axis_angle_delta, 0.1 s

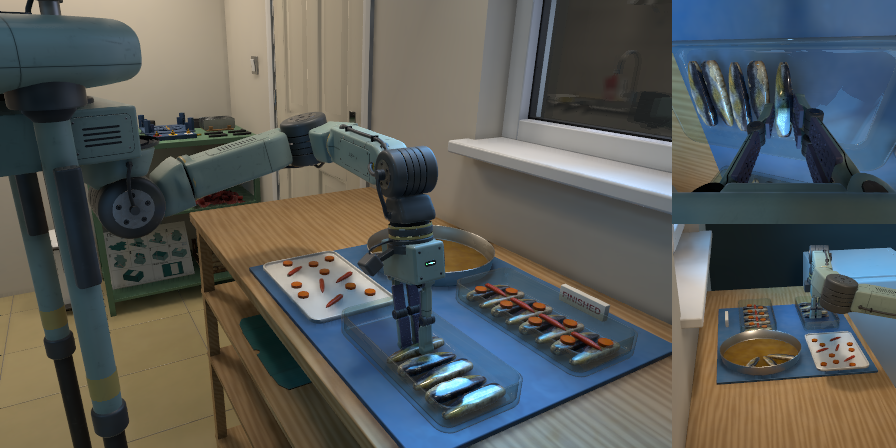R 453 -483 41, -5 -20 -98, 25 95 -21, 23. Base. Camera -75 -880 451, 63 70 -34, 74 -67 0

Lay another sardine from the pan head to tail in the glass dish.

position: 0.0 0.0 -0.1; gripper: 2.7
base: 0.0 0.0 0.0
